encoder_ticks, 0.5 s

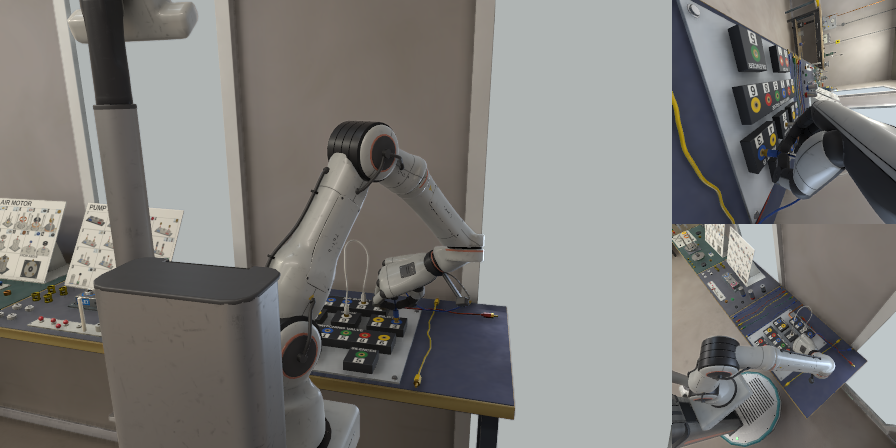R joints 32 28 105 -100 -86 20, 604 -99 920, 60 23 -77, -35 94 0, 0, tips 24 54 155, 27 76 157, 9 62 105, -14 57 94, -31 56 85. Torso joints 500. Base. Camera -601 -310 1477, 92 28 -26, 29 -96 -2
2407,2365,3242,906,1066,2274,0,24,54,155,27,76,157,9,62,105,-14,57,94,-31,56,85,500,0,0,2048

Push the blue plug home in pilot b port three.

2409,2374,3247,905,1074,2258,0,27,73,145,30,57,146,9,62,102,-14,57,91,-30,56,82,500,0,0,2048
